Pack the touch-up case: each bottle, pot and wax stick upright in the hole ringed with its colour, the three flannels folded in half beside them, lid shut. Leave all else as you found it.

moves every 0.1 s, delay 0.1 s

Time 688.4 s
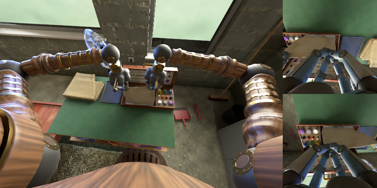C557 R518653361492599506434490575000t500490681i511498682m499509683r489501684e624591329 L471653359508600504425509435000t500510680i512504681m500492683r487496681e364586329

R500501500 L498502498
R500503500 L498504497
R499504500 L499505496e500499500
R499505500 L499505496e500499500
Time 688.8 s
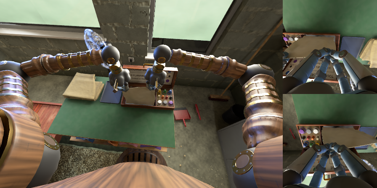C557 R518654361492599506434490575000t500490681i511498682m499509683r489501684e624592329 L471654359509600504425509435000t500510680i512504681m500492683r487496681e364586328

R500505500 L498505497
R500505500 L498505498
R500504501 L499504499
R500504502 L499504501501501500500
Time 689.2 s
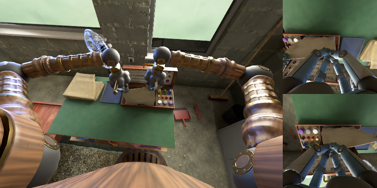C557 R518656362492599506434490575000t500490681i511498682m499509683r489501684e623593328 L470657358508600504425509435000t500510680i512504681m500492683r487496681e364587328

R500504503 L499504503
R499503503501500500500e498498502 L499504505501500500500
R500503505 L500504507
R500503506 L500503509
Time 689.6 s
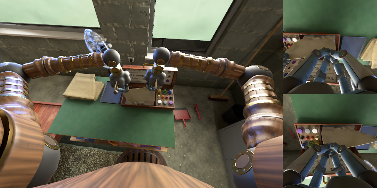C557 R518658364492599506434490575000t500490681i511498682m499509683r489501684e623593328 L471658360508600505424510435000t500510680i512504681m500492683r487496681e364588328

R500503506501500500500 L500503509501500500500
R500504505 L499504508
R500504504501500500500 L499504507501500500500
R499504504 L500504507
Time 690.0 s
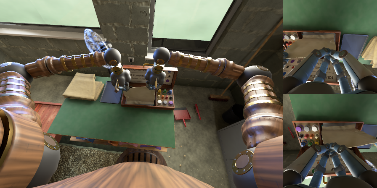C557 R519660366491599507434489575000t500490681i511498682m499509683r489501684e623594328 L471660365508599506424510435000t500510680i512504681m500492683r487496681e365589329

R500505504502500499500 L500505506502500500500
R500505504 L499505506
R499505504 L499505506
R499505504501501500500 L500505506501500499500
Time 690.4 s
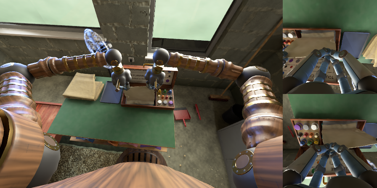C557 R519662369492599509434488574000t500490681i511498682m499509683r489501684e622594329 L471662368508599507424511436000t500510680i512504681m500492683r487496681e366590329

R500505504502500500500 L500505506502500499500
R500505503 L499505506
R499505503 L499505506
R499504504 L500504506
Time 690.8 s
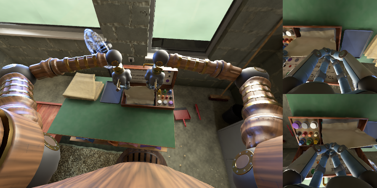C557 R519665371492599510434487574000t500490681i511498682m499509683r489501684e622596328 L471665371509599509424513436000t500510680i512504681m500492683r487496681e367591329

R500504504 L500504505500500500500e504498504
R500504503499500500500 L500504505499500500500
R499504502 L500504505
R499504502499501500500 L499503504499500500500
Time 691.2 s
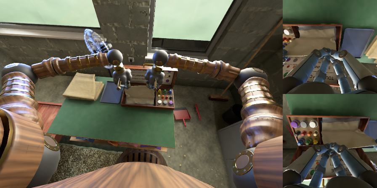C557 R519667373492599509434488574000t500490681i511498682m499509683r489501684e621597328 L472667374509599508424512436000t500510680i512504681m500492683r487496681e368591331

R500503502 L499503504
R500502502499500500500 L500503504
R499502502 L499503503500500500500
R499502502 L499502502
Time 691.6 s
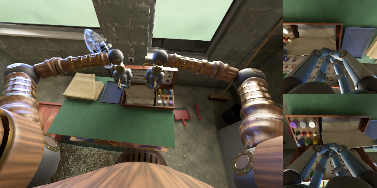C557 R519669374492599508435489575000t500490681i511498682m499509683r489501684e621598329 L472669376509599507424511435000t500510680i512504681m500492683r486496681e369592331

R500501501
L499500500500500500500
hold
hold
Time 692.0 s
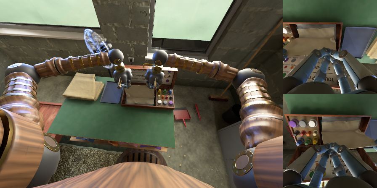C557 R519669375492599508435489575000t500490681i511498682m499509683r489501684e620598329 L472669377509599506424511435000t500510680i512504681m500492683r486496681e370592332

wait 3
R499501501501500500500 L500501500
R499503502502500500500e499498501 L500503502502500500500
R499505503502500500500 L500505503503500500500
R499505504503500500500 L500505503503500500500
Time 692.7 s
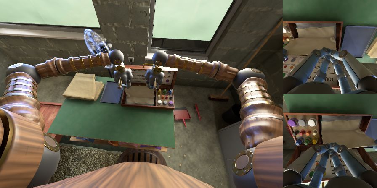C557 R519671376492599509435488575000t500490681i511498682m499509683r489501684e620598329 L472671378509599508424512436000t500510680i512504681m500492683r486496681e370593332

R500505505503500500500 L500506504503500500500
R500506505503500499500 L500506504503500499500
R500507505504500499500 L500507505504500499500
R499507506504500500500 L500508505504500500500
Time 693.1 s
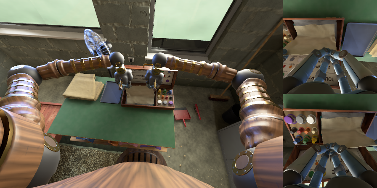C557 R519673379493599514434485574000t500490681i511498682m499509683r489501684e620599328 L472673380509599512425515436000t500510680i512504681m500492683r486496681e370595331

R499507506504500500500 L500508505504500500500
R500508506504500500500 L500508506505500499500
R500508506505500500500 L500508506505500499500
R500508506505500500500 L500508505505500500500
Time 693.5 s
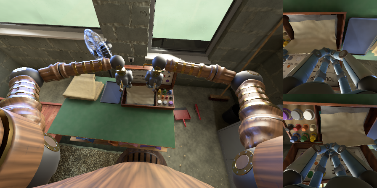C557 R520677382492598519434480573000t500490681i511498682m499509683r489501684e620601328 L473677384510598519425519437000t500510680i512504681m500492683r486496682e370597330

R500509506505500499500 L500508505505500500500
R500509506505500499500 L499508505505500499500
R499508506505500500500 L499509506505500499500e500503499
R499508506505500500500 L500509505505500500500e501503500
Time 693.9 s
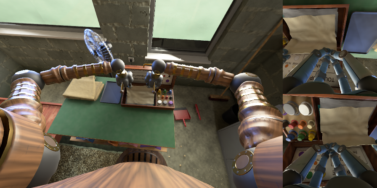C557 R520681386493596526434476571000t500490681i511498682m499509683r489501684e620603327 L473681387510596525425524439000t500510680i512504681m500492683r486496682e370600329

R500508506505500500500 L500507505504500500500
R499507505505500500500e499502500 L500507505504500499500
R499507504504500499500 L499508504504500499500
R500507504504500499500 L499507503504500500500
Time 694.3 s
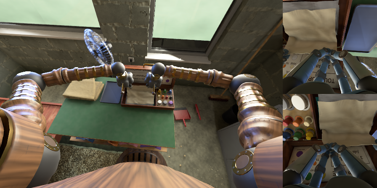C557 R520685389493594533434471570000t500490681i511498682m499509683r489501684e620604326 L473685390511594531425528440000t500510680i512504681m500492683r486496682e370602328

R500506504504500500500 L500506504504500500500
R500506504504500500500 L500505503504500500500
R500505503503500500500 L500505502503500500500
R499504502502500500500 L499504501502500499500
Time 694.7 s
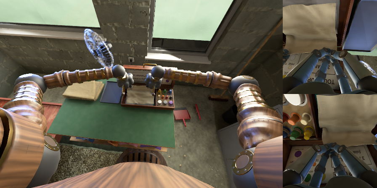C557 R520688391494592538434468568000t500490681i511498682m499509683r489501684e620606326 L473687392510593536425531442000t500510680i512504681m500492683r486496682e371604327

R499503499 L499503498
R499502494 L499502494
R499502492 L499502492
R499502491 L498502492
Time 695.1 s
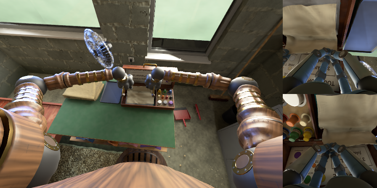C557 R520689391494592539434467568000t500490681i511499682m499509683r489501684e620608325 L473689391511592538425533442000t500510680i512504681m500492683r486496682e370606326

R499503491499500500500 L498503491499500501500
R499503490 L498504490
R499504490498500500500 L499504490498500500500
R499505491 L499504491
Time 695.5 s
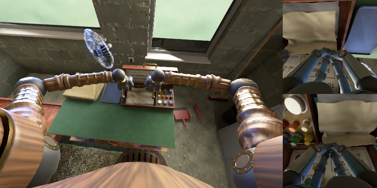C557 R520691387494592538434468568000t500490681i511499682m499510683r489501684e620609324 L473691387510593536425531442000t500510680i512504681m500492683r486496682e370607325

R499505491498500500500 L499505491498500500500
R499505491e499499501 L499505491498500500500
R499505492499500500500e498500501 L499505492498500500500
R498505493498500500500 L499505492
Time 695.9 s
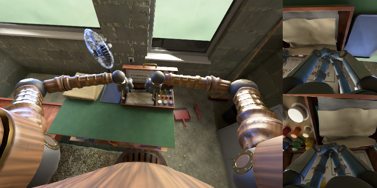C557 R520693383493593535434469569000t500490681i511499682m499510683r489501684e621610323 L473693384510594534425530441000t500510680i512504681m500492683r486496682e369609324

R499504493 L499505493499500500500e501499501
R499503494499500500500 L499504494499500500500
R499502496 L499502497499500500500
R499501498
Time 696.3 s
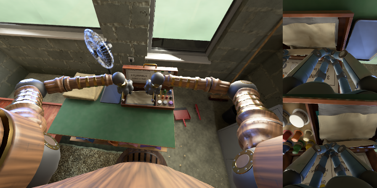C557 R520695381493594533434471569000t500490681i511499682m499510683r489501684e621611322 L472696381510594532425528440000t500510680i512504681m500492683r486496682e369609324

L499500499
hold
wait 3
L500499500
hold
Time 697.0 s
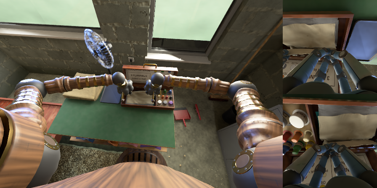C557 R520696381493594533434471569000t500490681i511499682m499510683r489501684e620611322 L472696381510594531425528440000t500510680i512504681m500492683r486496682e369609323

hold
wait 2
R499501497 L499501497
R499502495 L499502495
R500503493 L499503493
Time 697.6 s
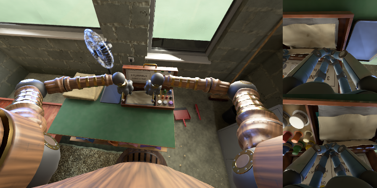C557 R520696380493594533434471570000t500490681i511499682m499510683r489501684e620612322 L472696381510594531425528440000t500510680i512504681m500492683r486496682e369609323

R500503493499500500500 L499503493499500500500
R500503493 L499504493
R500504492 L499505492
R499505491499500500500 L499505491499500500500
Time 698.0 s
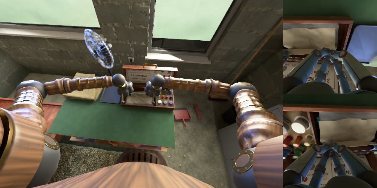C557 R520698377493594532434471570000t500490681i511499682m499510683r489501684e621613321 L472698378510595530425527440000t500510680i512504681m500492683r486496682e369610322

R499504492 L498504491
R499504492499500499500 L498504492499500500500
R499505492498500499500 L499505492499500500500
R499504492 L500505492498500500500
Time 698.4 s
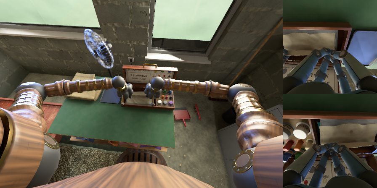C557 R520700374494595530434473570000t500490680i511499682m499510683r489501684e621614320 L472700375510595529425526440000t500510680i512504681m500492683r486496682e368612321

R499504493499500500500 L499504493
R499503494499500501500 L499503494499500500500
R499502495 L499502494499500500500
R499501496499500500500
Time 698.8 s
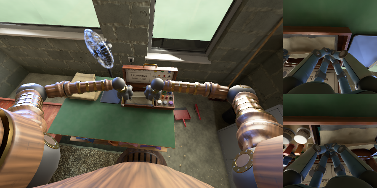C557 R519702371493596529434474571000t500490680i511499682m499510683r489501684e621616319 L472702372510596527425525439000t500510680i512504681m500492683r486496682e368613320

R499500498
hold
hold
L500500499
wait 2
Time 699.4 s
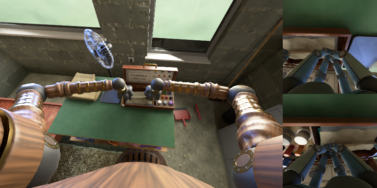C557 R519702371493596528434475571000t500490680i511499682m499510683r489501684e621616319 L472702371510596527425525439000t500510680i512504681m500493683r486496682e368613320

hold
L500500499
hold
L499500499
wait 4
R499500497499500500500 L499500498498500500500
R499500495497500500500 L499500496496500500500
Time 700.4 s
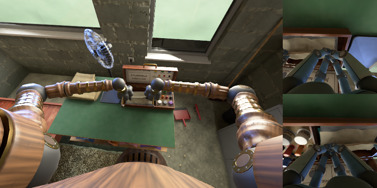C557 R519702371493596528434475571000t500490680i511498682m499510683r489501684e621616319 L472702371510596526425524439000t500510680i512504681m500493683r486496682e368613320

R499500494495500500500 L499499494496500500500
R499499494495500500500e498496504 L499500494495500500500
R499500494495500500500e499496504 L499500495495500501500
R499500495496500500500i460501471m501456469r545499469 L498500496496500501500i460496470m500542470r540504471
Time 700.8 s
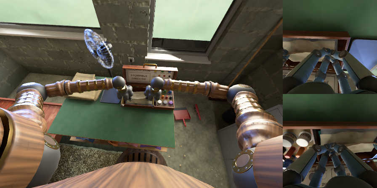C557 R519702368493597521434479573000t500490680i511499682m499510683r489501684e621615320 L472703369510598519425520437000t500510680i512504681m500492683r486496682e369612321

R499500496t500519487i470501478m501468479r530499481 Lt500482487i471496479m500527484r531504479
R499500498499500500500t500500496i495501493m501492490r510499490 L499499498t500502497i493496492m500506491r509504491
Rt500492498i508502496m501510496r491499497 Lt500510499i507496497m500492497r493503498
Rt500488500i511502497m501515498r490499495 Lt500514501i509496498m500486496r492503498
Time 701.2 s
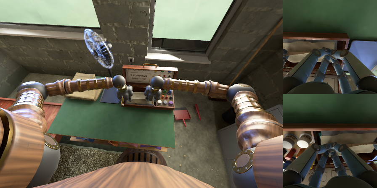C557 R519703367493598518434482573001t500489679i512498680m499510682r488501683e620615320 L472702368509598517425518437000t500512679i514504680m500492682r486497680e369612322

Rt500488501i512502499m501515498r488499496 Lt500511501i509496500m500483498r492503499
R500499499t500493500i507501500m500508499r492500498 Lt500504500m500488499r495501500
Rt500499500i502500501m500501499r497500500 Lt500499499i502500500m500496500r499500500
Lm500501501
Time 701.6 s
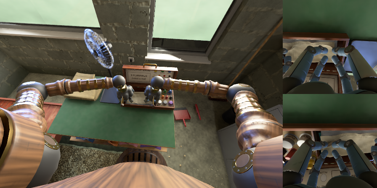C557 R519702367493598518434482573027t500477679i523500678m500524678r477500678e621615320 L472702368509598517425518437027t500523679i522500679m500477678r478500678e369612322

Rt500506498i494500497m500493497r507500497 Li499500500
Rt500510495i487500493m500486493r513500493 Lt500499500
Rt500511495i486500493m500486493r514500493
Rt500505497i493500496m500492496r507500496
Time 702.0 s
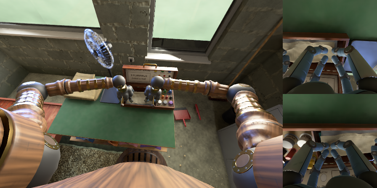C557 R519702367493598518434482573010t500485676i515500674m500514674r485500674e621615320 L472702368509598517425518437024t500522679i522500679m500478679r479500679e369612322

Rt500492504i509500505m500509505r491500506
hold
Ri508500505
R499497498t500498501 L500498498
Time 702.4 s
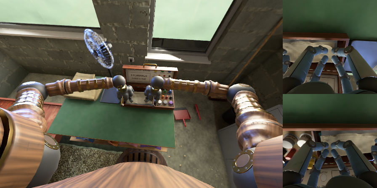C557 R519702367493598518434482573020t500480678i519500678m500519678r480500678e621615320 L472702368509598517425518437023t500521679i522500679m500478679r479500679e369612322

R499495496 L500495497499500500500
R499492495499500500500 L499492495
R499491494 L499491494499500500500e498493503
R499490494499500500500 L499491494
